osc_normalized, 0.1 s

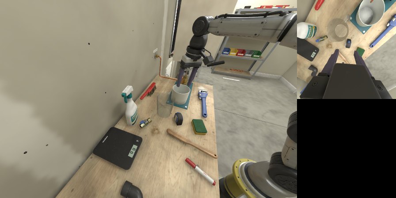R 424 148 283, 5 2 -100, -15 -99 -3, 50. Camera 79 470 555, 71 -26 -65, -35 -94 0

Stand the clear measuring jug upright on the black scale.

[0.068, -0.019, -0.121, 0.000, -0.021, -0.057, -0.25]
